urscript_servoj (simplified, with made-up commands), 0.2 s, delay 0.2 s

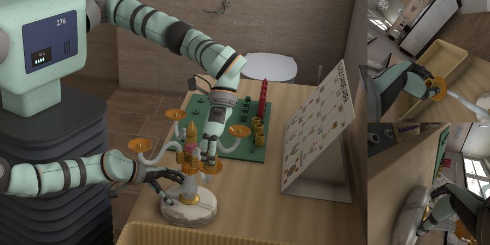R joints 39 29 -68 94 3 -26 -4, 468 34 36, 80 14 -59, -12 99 8, 79, tips 2 -6 103, 13 88 104, 3 85 105. L joints 83 17 -51 47 106 -78 -7, 604 -43 245, -2 1 -100, -37 93 2, 20, tips 17 -23 104, 20 -55 105, 4 -57 105. Torso joints 291. Base. Camera 1036 -834 818, -47 74 -48, 84 55 2
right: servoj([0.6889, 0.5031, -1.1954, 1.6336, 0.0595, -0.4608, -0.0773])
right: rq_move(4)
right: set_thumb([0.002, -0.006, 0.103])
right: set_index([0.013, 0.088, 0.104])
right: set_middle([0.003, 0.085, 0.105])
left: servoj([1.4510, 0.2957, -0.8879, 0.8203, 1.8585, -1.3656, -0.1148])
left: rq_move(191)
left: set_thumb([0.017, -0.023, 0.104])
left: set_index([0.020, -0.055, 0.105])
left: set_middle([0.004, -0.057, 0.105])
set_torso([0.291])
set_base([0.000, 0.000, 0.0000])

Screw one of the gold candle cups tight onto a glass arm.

right: servoj([0.6903, 0.4991, -1.2012, 1.6157, 0.0614, -0.4530, -0.0780])
right: rq_move(7)
right: set_thumb([0.013, -0.006, 0.105])
right: set_index([0.018, 0.085, 0.105])
right: set_middle([0.003, 0.084, 0.105])
left: servoj([1.4548, 0.2892, -0.8833, 0.8026, 1.8664, -1.3716, -0.1326])
left: rq_move(174)
left: set_thumb([0.017, -0.020, 0.104])
left: set_index([0.019, -0.059, 0.105])
left: set_middle([0.004, -0.060, 0.105])
set_base([0.000, 0.000, -0.0003])
